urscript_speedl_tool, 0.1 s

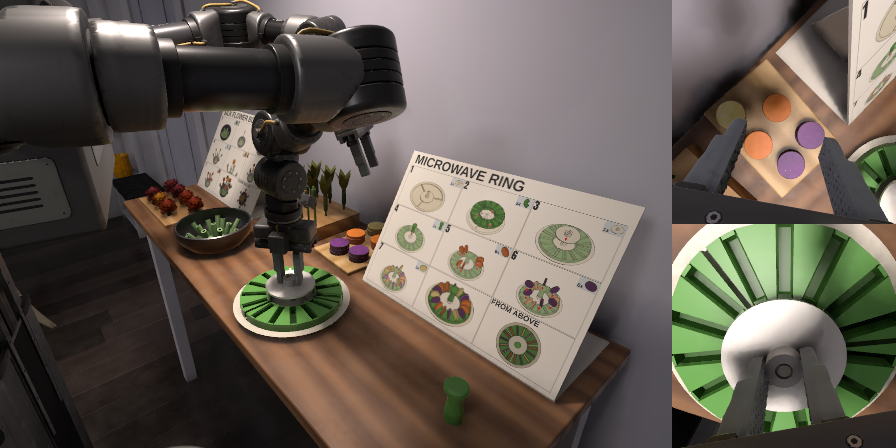R -107 436 681, 0 100 0, 96 0 -26, 27. L 65 276 886, 32 94 -12, -35 0 -94, 59. Base. Camera 497, -2 43 90, 100 4 0

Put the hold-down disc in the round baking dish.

speedl(in_tool([0.004, 0.000, 0.055, 0.01, -0.02, -0.01]), a=5) # right
rq_move(135) # right
speedl(in_tool([0.000, 0.000, 0.000, 0.00, 0.00, 0.00]), a=5) # left
rq_move(117) # left
set_base([0.000, 0.000, 0.00])
